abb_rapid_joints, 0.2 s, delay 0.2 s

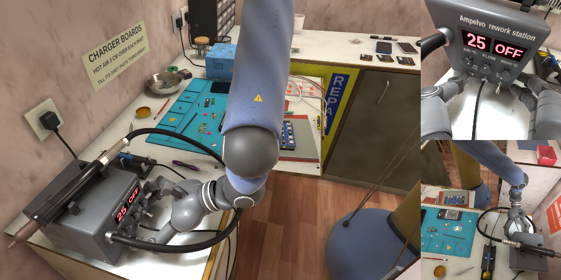R joints 83 11 -126 75 -54 -55 -95, 1012 -118 873, 77 -34 -54, -35 -93 9, 92, tips 0 -58 177, 15 59 178, -15 53 178. Torso joints 852. Base. Camera 943 228 1382, -21 -72 -66, -95 31 -4
MoveAbsJ [83.4,11.0,-125.8,74.8,-53.7,-55.2,-94.8], vmax, fine, tool0;
g_MoveTo 91.7;
Set_thumb [0.0,-58.2,176.7];
Set_index [15.2,59.2,177.7];
Set_middle [-15.2,52.7,178.2];
Set_torso [852.1];
Set_base [0.0,0.0,0.0];

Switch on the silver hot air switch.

MoveAbsJ [83.1,10.8,-125.3,75.2,-55.4,-56.2,-93.9], vmax, fine, tool0;
g_MoveTo 98.8;
Set_thumb [0.0,-62.9,176.7];
Set_index [15.2,63.1,177.8];
Set_middle [-15.2,56.5,178.3];
